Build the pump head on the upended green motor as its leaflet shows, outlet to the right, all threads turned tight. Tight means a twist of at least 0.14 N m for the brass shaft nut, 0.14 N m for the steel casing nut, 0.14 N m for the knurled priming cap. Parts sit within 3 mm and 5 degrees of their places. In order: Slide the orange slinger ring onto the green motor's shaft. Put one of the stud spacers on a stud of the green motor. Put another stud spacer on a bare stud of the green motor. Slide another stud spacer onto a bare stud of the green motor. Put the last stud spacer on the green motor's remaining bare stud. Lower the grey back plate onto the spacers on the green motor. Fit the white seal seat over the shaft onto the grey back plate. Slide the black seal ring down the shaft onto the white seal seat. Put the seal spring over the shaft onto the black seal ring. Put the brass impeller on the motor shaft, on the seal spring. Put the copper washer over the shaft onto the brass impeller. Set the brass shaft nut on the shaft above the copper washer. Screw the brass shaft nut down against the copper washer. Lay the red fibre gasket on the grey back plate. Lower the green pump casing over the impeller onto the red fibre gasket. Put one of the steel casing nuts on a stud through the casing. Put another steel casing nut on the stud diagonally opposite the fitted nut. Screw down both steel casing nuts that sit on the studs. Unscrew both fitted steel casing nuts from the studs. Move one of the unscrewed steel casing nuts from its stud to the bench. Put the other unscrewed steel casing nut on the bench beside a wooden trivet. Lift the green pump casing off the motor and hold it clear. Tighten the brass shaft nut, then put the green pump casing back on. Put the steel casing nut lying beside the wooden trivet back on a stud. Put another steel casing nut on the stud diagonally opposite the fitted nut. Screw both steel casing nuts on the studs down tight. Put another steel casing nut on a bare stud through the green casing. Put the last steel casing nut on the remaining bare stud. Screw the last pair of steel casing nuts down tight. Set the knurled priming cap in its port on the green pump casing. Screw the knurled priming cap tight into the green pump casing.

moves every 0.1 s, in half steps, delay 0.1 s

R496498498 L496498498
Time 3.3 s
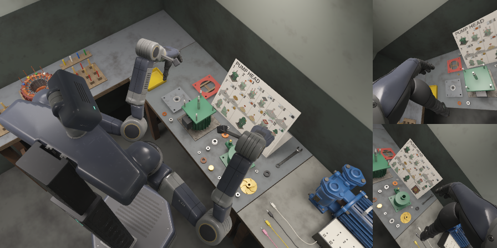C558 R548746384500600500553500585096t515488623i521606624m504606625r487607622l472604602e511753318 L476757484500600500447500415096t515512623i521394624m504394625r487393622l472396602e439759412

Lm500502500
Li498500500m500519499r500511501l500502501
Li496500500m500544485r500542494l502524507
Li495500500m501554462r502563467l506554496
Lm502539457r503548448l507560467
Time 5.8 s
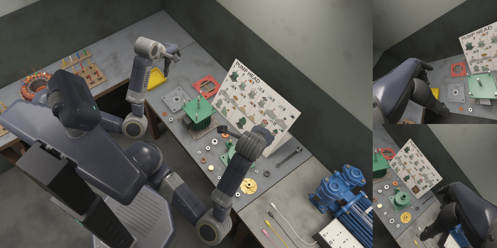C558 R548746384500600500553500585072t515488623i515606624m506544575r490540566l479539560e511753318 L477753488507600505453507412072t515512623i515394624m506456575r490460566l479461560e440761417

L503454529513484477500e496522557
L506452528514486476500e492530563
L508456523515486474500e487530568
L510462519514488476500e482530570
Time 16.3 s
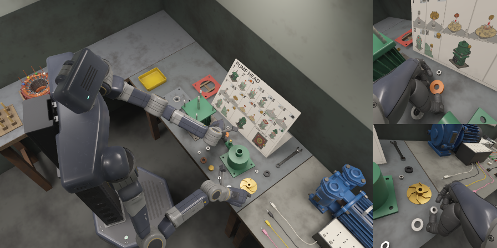C558 R546855379509594533597500475018t517524606i517570607m506544574r490540566l479539560e455805318 L538858460537593503509500400029t516484607i516422608m506456574r490460566l479461560e453803469

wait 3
L497498501
hold
hold
R500502500500512500500 L497512501501498498500
R501508498503522499500 L497524501503498499500t501495499i501504500
R500512500503524499500 L497526501503498499500t501494499i501505500
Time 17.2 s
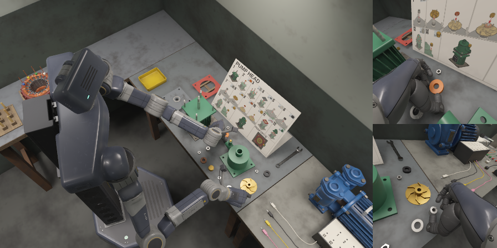C558 R546855378510594533595500469018t517524606i517570607m506544574r490540566l479539560e454806319 L538860460537593504509501400029t516483607i516422608m506456574r490460566l479461560e453804468

R500516500500520500500t501504500i501496500 L499520502i501505500
R497524501498512499500t501505500i501495500 Li500505500
R498528499i500495500 Lt500499500i500505500
R497518501i500495500 L497502501t500503501i500501500
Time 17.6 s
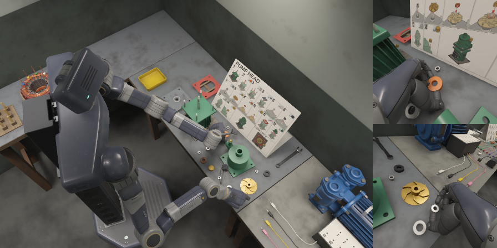C558 R547860378515594531591500458012t517528606i518566608m506544574r490540566l479539560e452811325 L538864460538592505510502401020t517478606i517429608m506456574r490460566l479461560e454803466

R498506499t500501500i500495500 Lt499499500i500503499m500500499r500499499l500500499
Rt500502500i501495500 Lt500495499i501506497m500500497r500500497l500500497
Rt500503500i501495500 Lt500492498i502508496
Rt500500499i500499500 Li501507497m500500497r500500497l501500497
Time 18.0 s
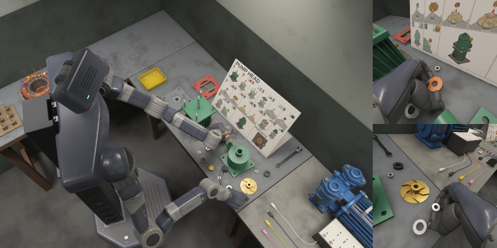C558 R547862378515594531591500458008t518530606i518561608m506544574r490540566l479539560e451812326 L538864460538592505510501401019t517478606i517431607m506456572r490460564l479461558e454803466

Rt500504498i500496497m500500498r500500498l500500498 Lt500491498i501509497m500500497r500500497
R497494503500498500500t501507497i501493496m500500497r500500497l501500497e507494492 L497494503m500500497r500500497l501499498
R493466501500492500500t501508497i502492496m500500497e509484478 L497466503m500500497r500500497l500500498
R487436501500484500500t500509496i502490495m500500497r500500497l501501497e509474463 L499430502t501493498i502508498m500500497r500500497l500500498
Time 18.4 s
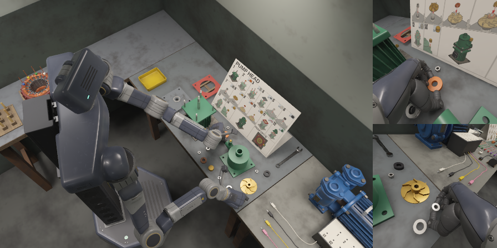C558 R547861378514594531591500459006t518531606i518561608m506544572r490540564l479539558e452811325 L538863460537593505510501401018t516477606i517431607m506456569r490460561l479460555e454803466

R477420499500472500500m500500497r500500497e508460449 L497404501t501496499i501506499m500500497l500500498
R470412499500466500500m500500497r500500497l500500498e509448441 L496394500t501495498i501507498m500500497r500499498l500499498
R470410501500464500500i502489495m500500497r500500497l500500498e512438438 L497390501t501494498i501508497m500500497
R471414503500462500500 L499390502t500493498m500499498r500499498l500499499
